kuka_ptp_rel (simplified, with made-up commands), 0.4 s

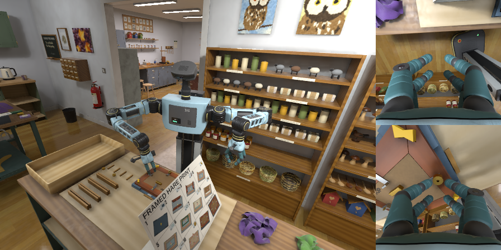R joints 81 45 -95 113 -89 77 25, 388 -105 72, -14 15 -98, -75 -67 0, 22, tips 19 -19 131, 19 19 131, -19 19 131, -19 -19 131. L joints 67 101 -56 132 -79 96 -76, 320 372 212, 0 0 -100, -32 -95 0, 21, tips 18 19 131, 19 -19 131, -19 -19 131, -19 19 131. Torso joints 723. Base. Camera 1159 336 787, -87 -25 -42, -29 96 4

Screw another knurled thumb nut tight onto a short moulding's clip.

R: PTP_REL {A1 1.35, A2 -4.84, A3 -1.36, A4 -2.37, A5 -1.43, A6 8.82, A7 -47.00}
R: GRIP(22.2)
L: GRIP(21.2)
